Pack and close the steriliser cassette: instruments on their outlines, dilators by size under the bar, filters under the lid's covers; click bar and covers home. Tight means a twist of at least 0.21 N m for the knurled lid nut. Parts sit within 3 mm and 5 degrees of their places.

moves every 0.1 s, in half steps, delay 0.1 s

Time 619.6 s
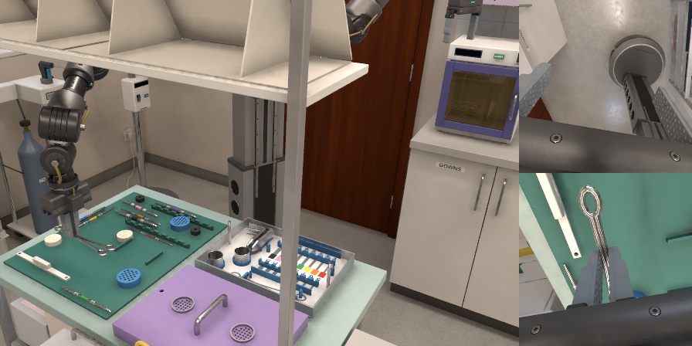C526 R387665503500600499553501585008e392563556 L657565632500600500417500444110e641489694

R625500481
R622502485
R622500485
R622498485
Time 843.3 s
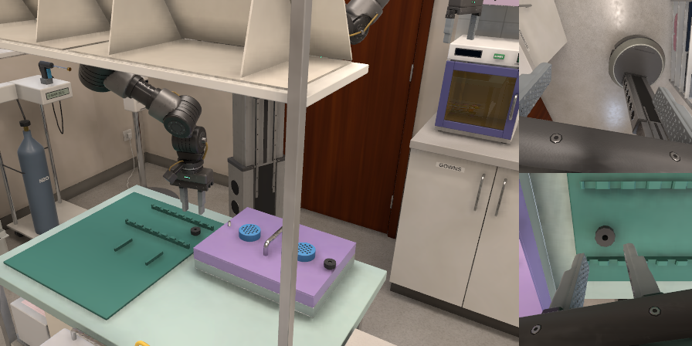C526 R456668539500600500405500532039e403567542 L657565632500600500417500444110e641490694

R502526501
R501546503
R501558503
R501564503
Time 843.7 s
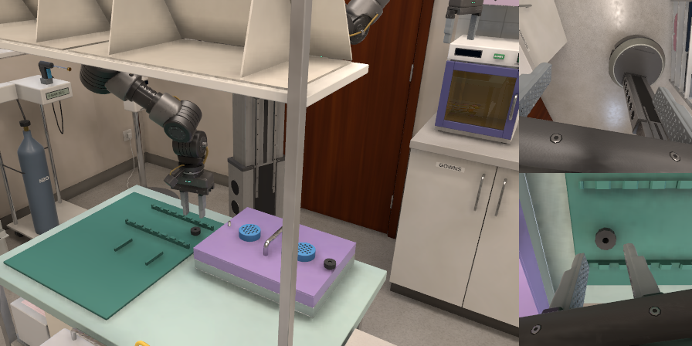C526 R456672539500600500405500532039e405568540 L658565632500600500417500444110e641490694

R500562500
R500550500
R500536500
hold
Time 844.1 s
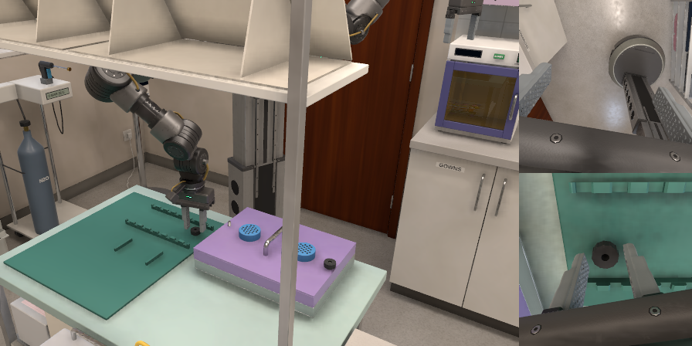C526 R456684539500600500405500532039e410573536 L658565632500600500417500444110e641490694

R499506502
hold
R500500500500500500479
hold
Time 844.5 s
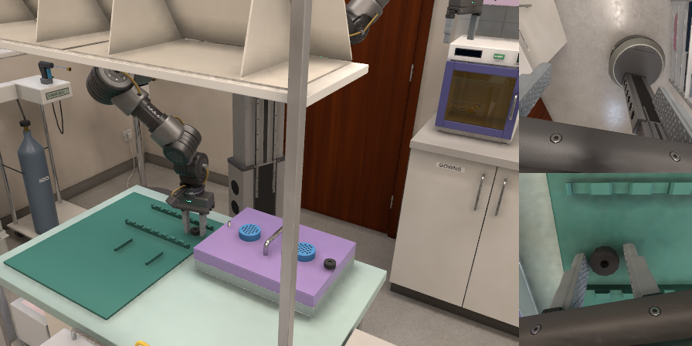C526 R456686540500600500405500532039e410574536 L658565632500600500417500444110e641490694

hold
hold
hold
hold
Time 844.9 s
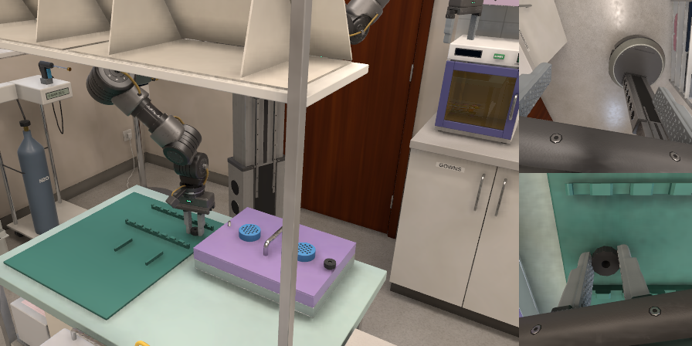C526 R456686539500600500405500532027e410574536 L658565632500600500417500444110e641490694

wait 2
R502482501
R502462501
R500432500
R499412502500498500500
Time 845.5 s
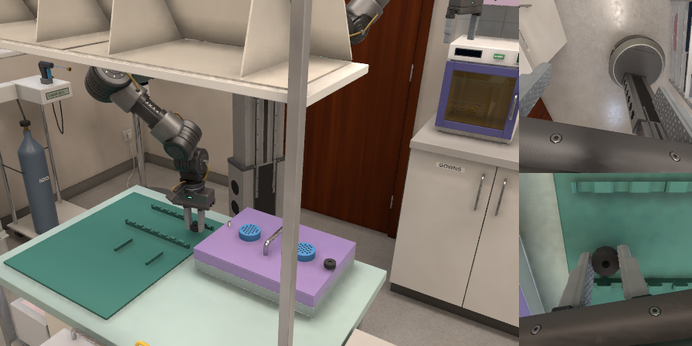C526 R456682540500600500405500532027e409572537 L658565632500600500417500444110e641490694

R503392499499492502500
R507388497501482503500
R516414491501462503500
R525450485502442501500
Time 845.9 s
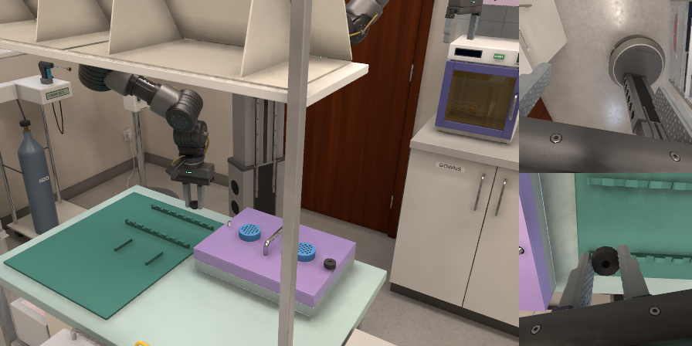C526 R457662539500600499403500525027e403566542 L657565632500600500417500444110e641490694

R531480483502426501500
R532492481500422500500
R531498483500422500500
R530500484500424500500e532498471
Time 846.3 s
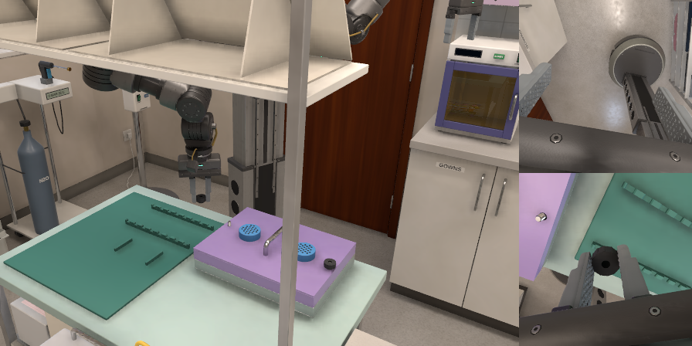C526 R463658536500600500402500478027e407565538 L658565632500600500417500444110e641490694

R532500486500424500500e538496470
R533500487500424500500e532496471
R535500488500424500500e534498472
R533500487500424500500
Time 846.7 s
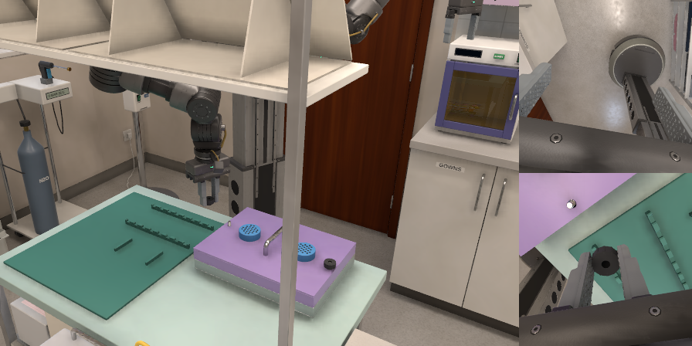C526 R469658533500600500425500434027e413565533 L657565632500600500417500444110e641490694

R533500487500424500500
R535500488500424500500
R537500489501422498500
R535500488500424500500
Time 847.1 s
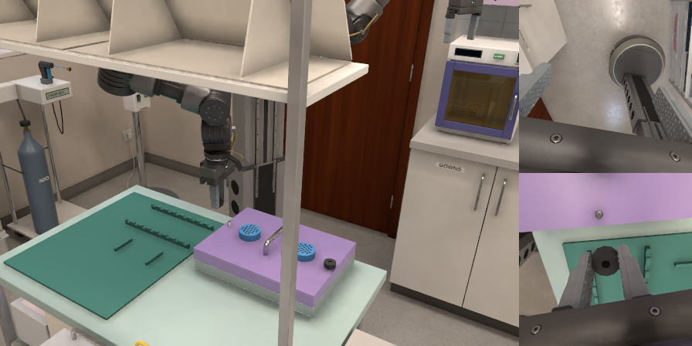C526 R475658531500600500466500406027e419565528 L657565632500600500417500444110e641490694

R532500488500430500500
R530504492498436499500e534498482
R522512493500452500500
R512518496500470500500
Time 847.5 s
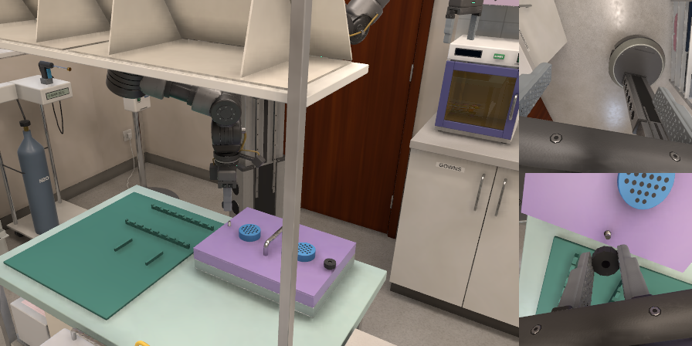C526 R481659529500600500510500401027e426565524 L658565632500600500417500444110e641490694

R506518499
R502512501
R500506500
hold
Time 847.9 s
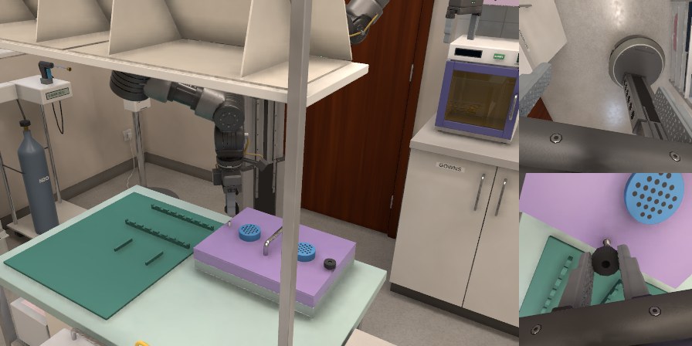C526 R482661529500600500519500402027e428566523 L658565632500600500417500444110e641490694

R500502500
R500502500500498500500
hold
hold
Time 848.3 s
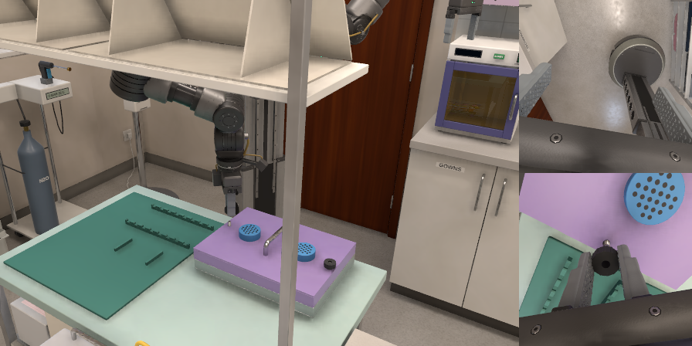C526 R482662529500600500520500402027e428567523 L658565632500600500417500444110e641490694

hold
R500508500
R502518501
R502526501
R500526500
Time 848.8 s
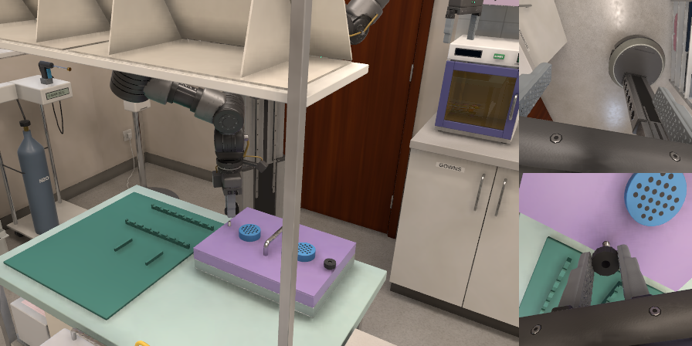C526 R482663529500600500520500402027e429568523 L658565632500600500417500444110e641490694

R500524500
R499522502
R499518502
R500514500
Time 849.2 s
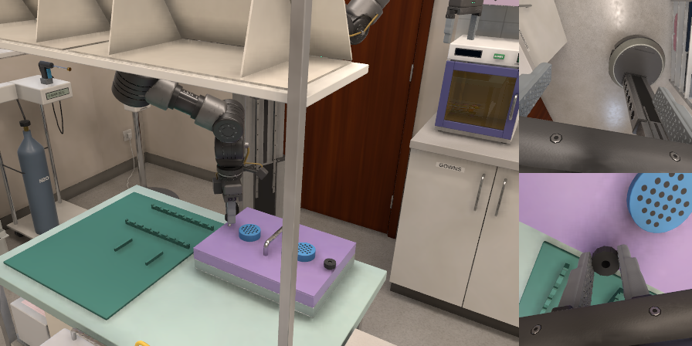C526 R483668529500600500520500402027e430570522 L658565632500600500417500444110e641490694

R500516500
hold
hold
hold
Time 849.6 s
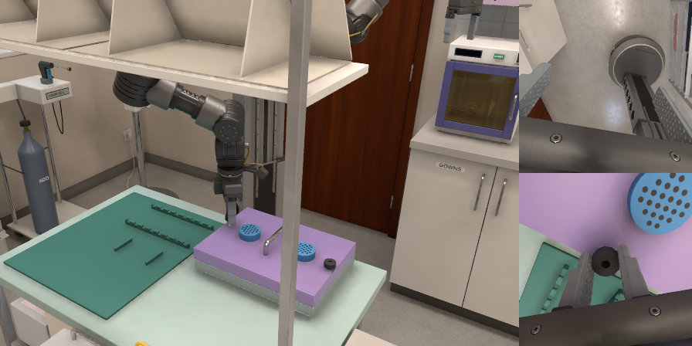C526 R483668529499600499520499402027e430570522 L658565632500600500417500444110e641490694

R497512501501502498500
hold
hold
R497506501
